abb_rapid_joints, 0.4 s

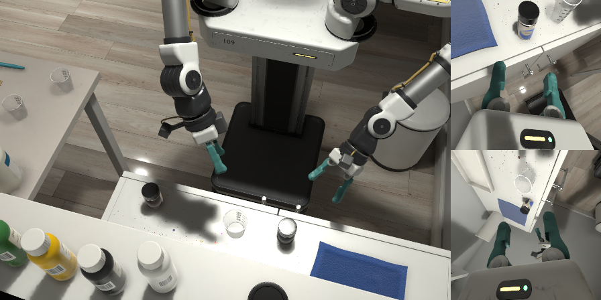R joints 13 27 25 110 31 25 46, 509 -34 212, 32 44 -84, -82 -32 -48, 55. L joints 81 72 56 129 28 -10 59, 447 206 81, 61 -41 -68, -59 -81 -4, 64. Torso joints 692. Camera 951 138 1029, -49 -17 -86, -28 96 -3
T_ROB_R: MoveAbsJ [13.0,27.0,24.9,110.1,30.5,24.8,45.7], vmax, fine, tool0;
T_ROB_R: g_MoveTo 55.0;
T_ROB_L: MoveAbsJ [80.9,71.9,56.0,129.3,28.3,-10.3,58.7], vmax, fine, tool0;
T_ROB_L: g_MoveTo 64.0;
Set_torso [691.6];

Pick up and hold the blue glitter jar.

T_ROB_R: MoveAbsJ [3.8,26.9,21.3,106.2,19.0,26.0,48.5], vmax, fine, tool0;
T_ROB_L: MoveAbsJ [91.3,109.9,59.6,115.3,8.5,-1.2,49.2], vmax, fine, tool0;
